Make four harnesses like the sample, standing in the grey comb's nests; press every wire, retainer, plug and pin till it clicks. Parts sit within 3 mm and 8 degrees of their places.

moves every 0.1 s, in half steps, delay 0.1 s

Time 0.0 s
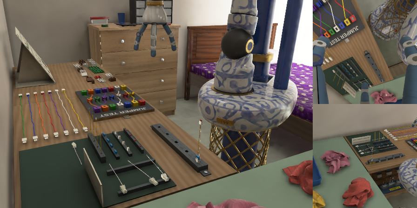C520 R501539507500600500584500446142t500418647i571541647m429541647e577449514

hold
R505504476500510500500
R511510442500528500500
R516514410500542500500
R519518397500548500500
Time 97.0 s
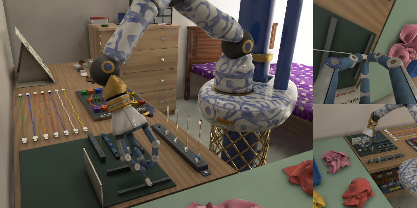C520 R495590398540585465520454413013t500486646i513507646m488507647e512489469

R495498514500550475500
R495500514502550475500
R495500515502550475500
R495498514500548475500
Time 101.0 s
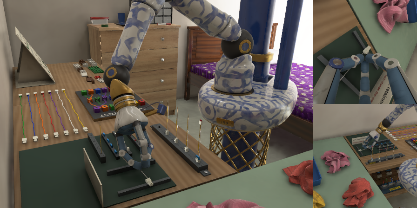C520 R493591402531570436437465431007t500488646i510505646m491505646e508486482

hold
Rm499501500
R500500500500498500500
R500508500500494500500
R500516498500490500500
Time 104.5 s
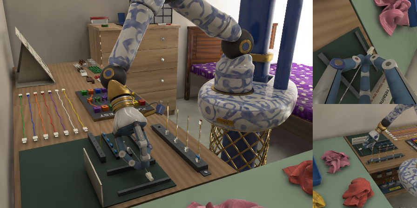C520 R493591402535570438441465427000t500492646i505503646m494504646e508487481

hold
R500494500
R500470502502502500500i498499499
R500444508504506499500
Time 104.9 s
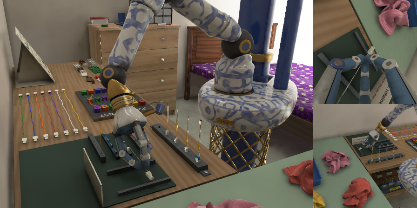C520 R493590402535570438441465427000t500492646i506503646m493504646e508487481

R501444529510520498500
R501462549517534494500
R503478565525546492500
R502488569527550492500
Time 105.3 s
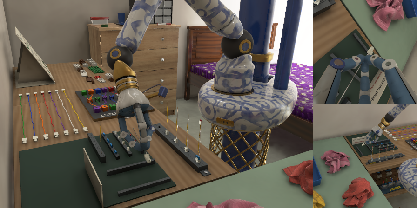C520 R493581409526575439428473436000t500492646i504502645m493504646e516476484

R502494571527550492500
R502496571527550492500
R502496569529550491500
R502494569529550491500
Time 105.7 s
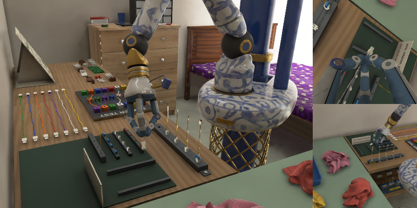C520 R494580424509585448408488463000t500492646i504502645m493504646e528465487

R502494569529550491500
R502496569527550492500
R500496570529550491500
R500496570529550491500
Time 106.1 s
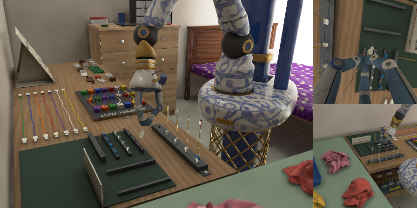C520 R494579440499593464400498498000t500492646i504502645m493504646e539459486

R500496570529550493500
R500498570529550493500
R500498570529550491500
R504498569529548491500
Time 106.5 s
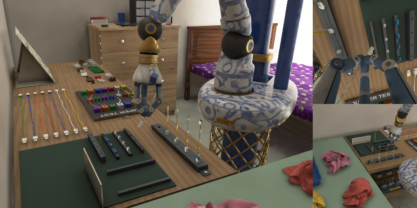C520 R494578455495599484406501534000t500492646i504502645m493504646e547456484

R530500565523538495500
R555506559518526496500
R559520540
R543532517
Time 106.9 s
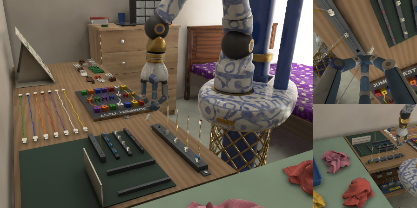C520 R502579468497600498418498557000t500492646i504502645m493504646e553455483

R521526503502500500500
Ri500499500m502497499
hold
R500500500
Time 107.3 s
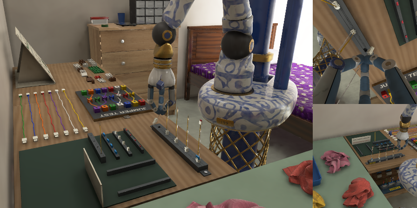C520 R506583469497600500418498557000t500492646i504502645m493504646e553455483

R500500500501500498500
R498500499504500491500
R496502499509500484500
R495502497512500481500
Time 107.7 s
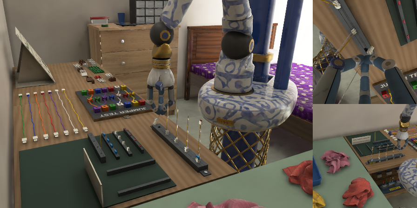C520 R506583469501600502418500557000t500492646i505502645m493504646e552455482

R495502497511500479500
R495502497511500479500
R494502499511500479500
R496502499511500479500
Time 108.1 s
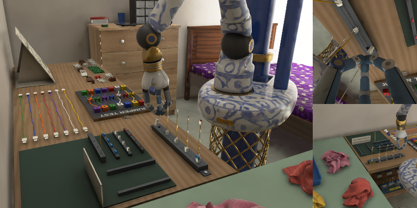C520 R505584469517598510418508557000t500492646i505502645m493504646e546459475

R496504499510500479500
R496504499510498479500
R495504497511498479500
R495504497511500479500
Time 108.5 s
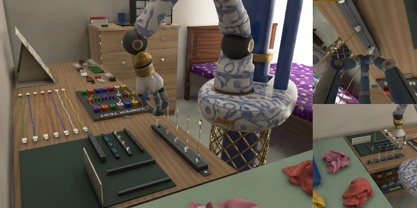C520 R504584469531593518420516558000t500492646i505502645m493504646e539465469

R496504499512500481500
R496502501512500481500
R496502499510500481500
R498502499506500488500
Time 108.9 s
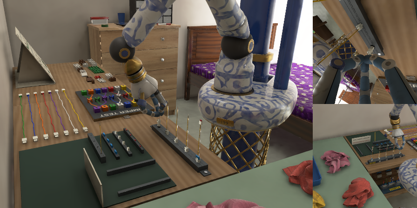C520 R504585469544586525423522559000t500492646i505502645m493504646e533472464

hold
hold
R500500500
hold
R500502502
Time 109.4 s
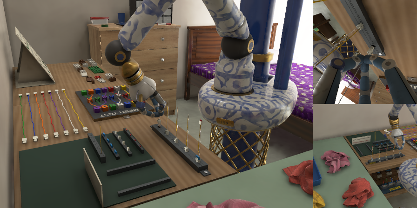C520 R504585469547584527423524560000t500492646i505502645m493504646e531475463

R499504502
hold
hold
R502504500
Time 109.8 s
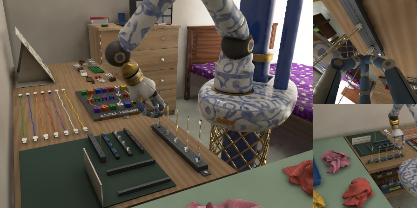C520 R503585469547584527423524560000t500492646i505502645m493504646e530475463

R502506500t500502499i499500499m503496498
R500506500
hold
hold
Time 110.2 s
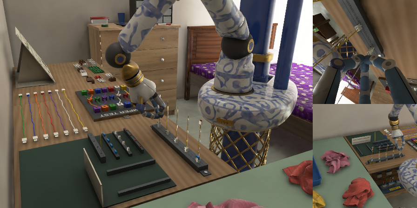C520 R504586469547584527423524560000t500491646i504502645m493504646e530475462

hold
R500502500
R500506500
R500510500
R500510500m502497499
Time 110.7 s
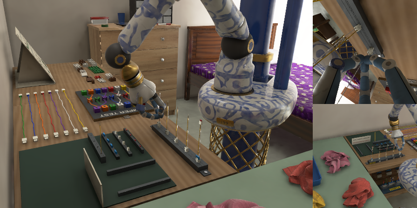C520 R504587469547584527423524560000t500491646i504502645m493504646e529476462

Rt500501500m501499500
Rt500499500i501500500m499500500
Rt500498500i501501500m499501500
Ri502501500m498501499
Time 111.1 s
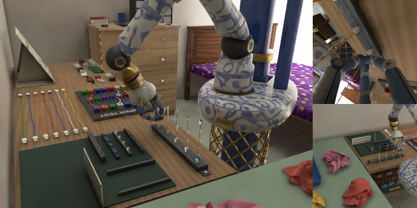C520 R504588469547584527423524560000t500491646i504502645m493504647e529477462

Rt500497499i503502500m498501499
Rt500495500i506504501m494503500
Ri507504501
Ri506504502
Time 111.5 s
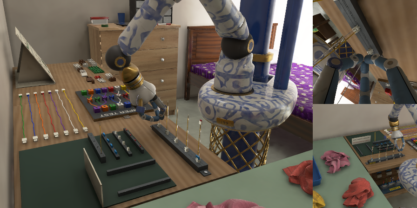C520 R504588469547584527423524560006t500487646i507504645m490505646e529477462

Rm498502500
Ri502502501m499501500
hold
hold
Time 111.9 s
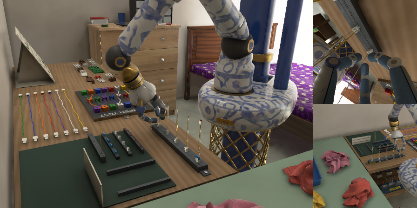C520 R504588469547584527423524560016t500484646i513508647m486508647e529477462

Ri501500500
R488494493500498498500t500499500i501500500
R466484479498492499500
R458480469494480499500
R469482466489462496500
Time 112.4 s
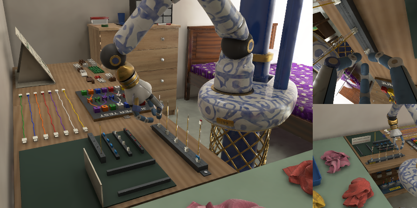C520 R499586466547584528421525556017t500484646i514508647m486508647e528478461

R480484466485450495500
R482486467485446495500
R483486469483444496500
R483486469483444496500
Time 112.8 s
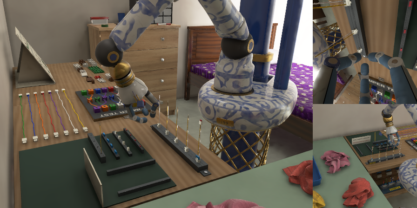C520 R494583460538586534408532522017t500483646i514508647m486508647e529478460

R484484469483444496500
R484486469485446495500
R483486469485446497500
R483486469483446496500
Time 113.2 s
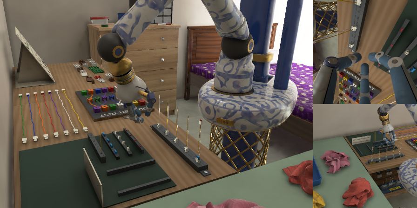C520 R490580453527589536409536480017t500483646i514508647m486508647e530476461

R483484469483446496500
R483486471483446496500
R483486471483444496500
R483486469483444496500
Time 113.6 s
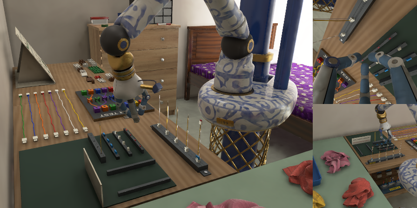C520 R486577447515593533426533441017t500483646i514508647m486508647e532474463

R483486471485446497500
R483486471485446497500
R483486471483446496500
R483486471483446496500
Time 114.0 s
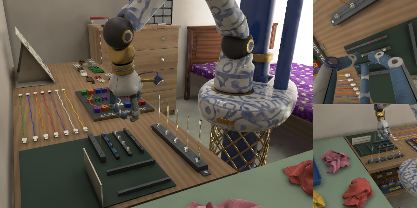C520 R482574440506596526456526414017t500483646i514508647m486508647e532471465

R481484472483444496500
R481484472483446496500
R481486472483446496500
R481486470483444496500
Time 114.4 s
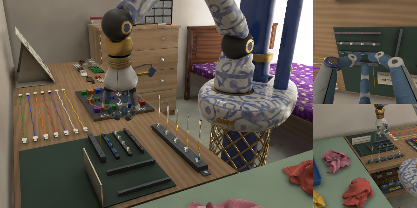C520 R478571434500599515495515401017t500483646i514508647m486508647e531470469

R478486468483444496500
R474488469485446495500
R459490466487456497500
R440492463491472498500
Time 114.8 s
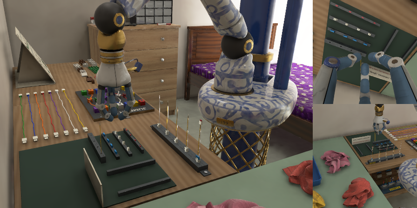C520 R472569427500600504534504406017t500483646i514508647m486508647e527471473

R443498468494486499500
R472500484
hold
R500498500
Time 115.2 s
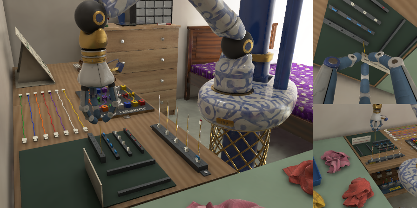C520 R464568422500600500543500410017t500483646i514508647m486508647e521477471

hold
hold
R500524502t500501500i498499499m502499499
R500548502t500503499i496497498m504498498
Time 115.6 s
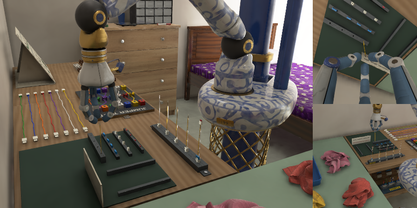C520 R463568422500600500543500410017t500483646i514508647m486508647e521477471

R499562502t500501500i499499499m501499499
R500564502t500502499i497498499m503498499
R501562504
R501552504
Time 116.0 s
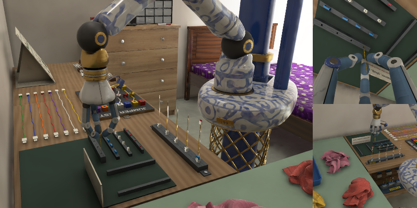C520 R463581422500600500543500410011t500486646i511506645m489506645e518481469

R499530502t500499501i503502501m497502501
Ri503502502m497502502
R500500500
Rt500501501i499500501m501500501
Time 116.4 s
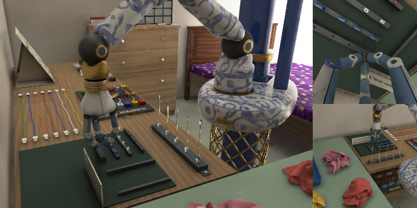C520 R463587422500600500543500410014t500485646i513507647m487507646e516484468

Rt500504500i496498500m504498500
Rt500505500i495497500m505497500
Rt500505500i495497500m505497500
Rt500505500i495497500m505497500
Rt500505500i495497500m505497500
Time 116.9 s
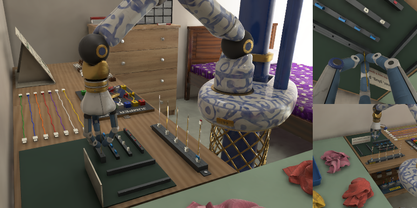C520 R463587422500600500543500410005t500490647i509505647m491505647e516484468

Rt500505500
Rt500502498i496498497m504497497
Rt500502498i495497496m505497496
hold
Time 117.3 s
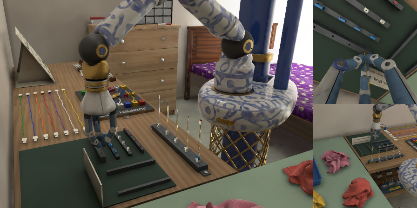C520 R463587422500600500543500410000t500493647i506504648m494504648e516484468

R500498500i496498498m503498498
R500486500i497498498
R500474500
R500466500
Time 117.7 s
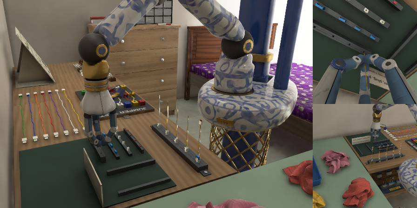C520 R463586422500600500543500410000t500492646i506503647m494503646e516484469

R500468500
R500480500
hold
hold
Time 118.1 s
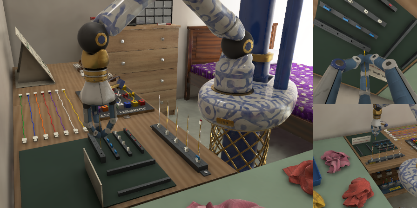C520 R463580422500600500543500410000t500492646i506503646m494503646e518481470

R500500500
R503498505
R516498535498500499500
R530496569495500497500
R540494593493500496500
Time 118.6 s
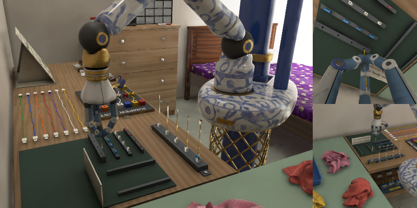C520 R465580425500600500543500410000t500492646i506503646m494503646e519479472

R544494601490500494500
R547496606490500494500
R548494608490500494500
R547494606490500494500
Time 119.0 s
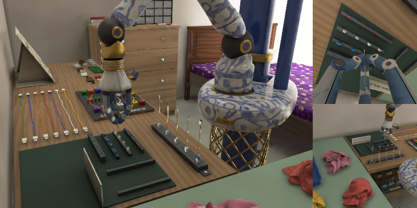C520 R474579445503600493543492410000t500492646i506503646m494503646e525467486

R547494604492500494500
R545496605492500494500
R546496602492500494500
R554500580493500496500
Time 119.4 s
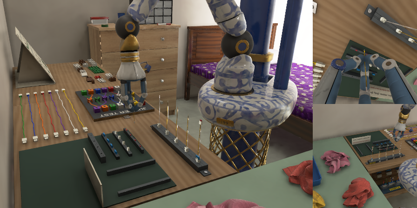C520 R485578467506599486542485411000t500492646i506503646m494503646e533460500

R563506551495500497500
R563510514
R556512487500498498500
R543512472
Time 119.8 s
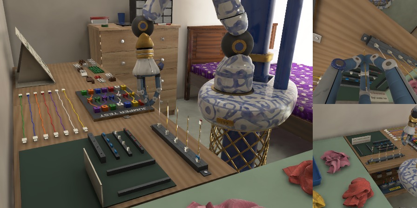C520 R497579478508598482542480411000t500492646i506503646m494503646e541456506

R526510471
R512504483
R504500493
hold
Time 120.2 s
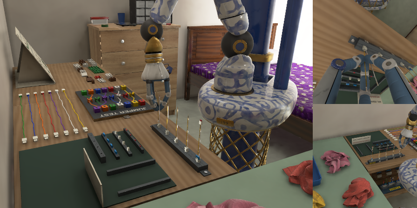C520 R504581473509598482542480412000t500492646i506503646m494503646e543455504

Rt500504498i498498498
R500500500500502500500
R498502500500506500500
R498504500500508498500
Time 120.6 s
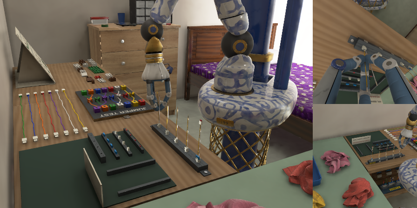C520 R504581473508598482541480411000t500493646i507503646m494503646e543455504

R498504500500506498500
R500502500
hold
hold
R500500500500500502500
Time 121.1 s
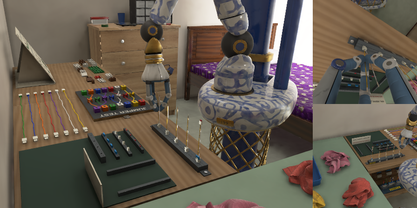C520 R504582473509598481538480410000t500493646i507503646m494503646e542455504

hold
R500504500
R500506500
hold
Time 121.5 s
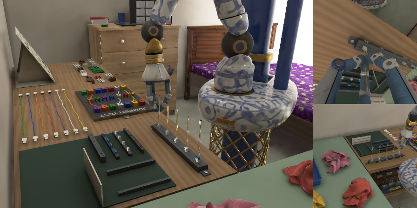C520 R503582473508598482538480410000t500493646i507503646m494503646e542455504

hold
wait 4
Ri496498499m504499498
hold
R500498500
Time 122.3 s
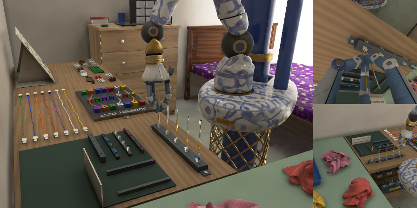C520 R504583473508598482538480410000t500493646i507503646m494503646e542455504

R498496499
hold
hold
hold
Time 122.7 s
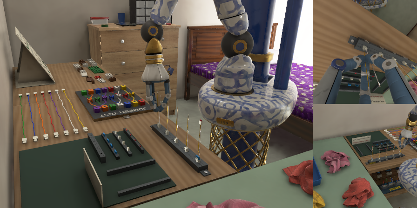C520 R503582473508598482538480410000t500493646i507504647m495504646e542455504

hold
hold
hold
hold
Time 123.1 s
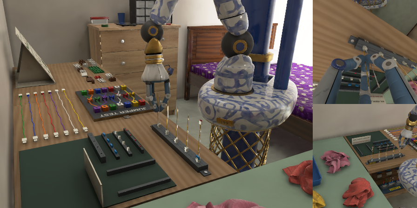C520 R503582473508598482538480410000t500493646i507504647m495504646e542455504

hold
hold
hold
hold
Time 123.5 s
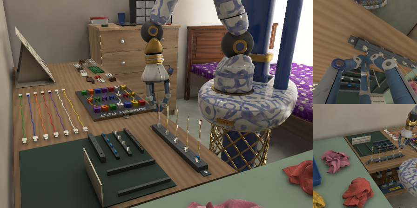C520 R503582473508598482538480410000t500493646i507504647m495504646e542455504

Ri495499497m502497498
R502500500
R504500499
R504498499
hold
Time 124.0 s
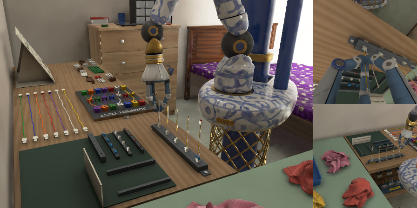C520 R504582473508598482538480410000t500493646i505504646m493503646e542455504

R500502500i497497498m504498498
R500506500
hold
hold
